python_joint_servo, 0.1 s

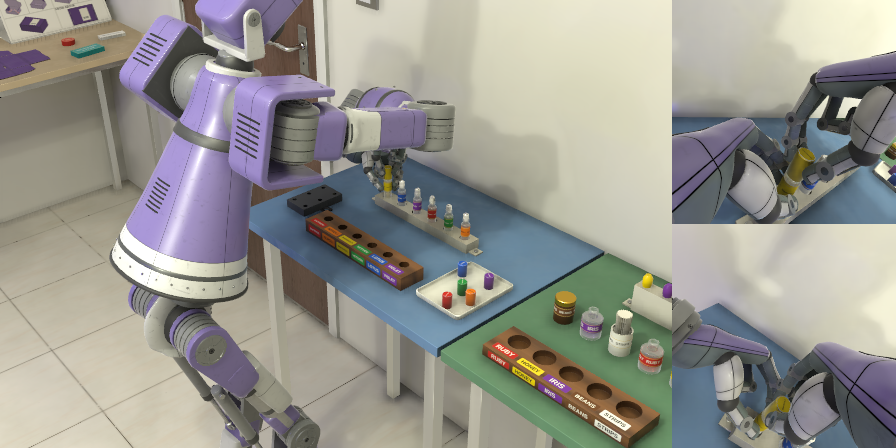R joints 98 11 -101 95 38 -80 95, 503 66 915, 1 -1 -100, 100 -2 1, 10, tips 21 35 124, 24 63 126, 6 57 124, -11 43 55. L joints 62 41 -63 72 130 -41 -19, 505 73 872, -33 -78 -53, -92 39 0, 18, tips 13 -31 124, 24 -63 125, 7 -65 126, -10 -43 55. Torso joints 477. Base. Camera -742 -1316 1868, 53 68 -51, 78 -63 -3
right.servo_j([1.704, 0.192, -1.756, 1.656, 0.669, -1.388, 1.656])
right.gripper.move(0.010)
right.move_thumb(0.021, 0.035, 0.124)
right.move_index(0.024, 0.063, 0.126)
right.move_middle(0.006, 0.057, 0.124)
right.move_ring(-0.011, 0.043, 0.055)
left.servo_j([1.075, 0.713, -1.103, 1.261, 2.272, -0.713, -0.328])
left.gripper.move(0.018)
left.move_thumb(0.013, -0.031, 0.124)
left.move_index(0.024, -0.063, 0.125)
left.move_middle(0.007, -0.065, 0.126)
left.move_ring(-0.010, -0.043, 0.055)
torso.move(0.477)
base.move(0.000, 0.000, 0.000)

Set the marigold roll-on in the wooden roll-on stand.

right.servo_j([1.753, 0.247, -1.731, 1.746, 0.721, -1.346, 1.549])
right.gripper.move(0.000)
right.move_thumb(0.019, 0.054, 0.117)
right.move_index(0.021, 0.046, 0.120)
right.move_middle(0.006, 0.053, 0.121)
right.move_ring(-0.010, 0.043, 0.056)
left.servo_j([1.088, 0.726, -1.089, 1.238, 2.284, -0.753, -0.334])
left.gripper.move(0.034)
left.move_thumb(0.014, -0.021, 0.124)
left.move_index(0.024, -0.072, 0.125)
left.move_middle(0.007, -0.072, 0.125)
left.move_ring(-0.010, -0.042, 0.060)
torso.move(0.479)
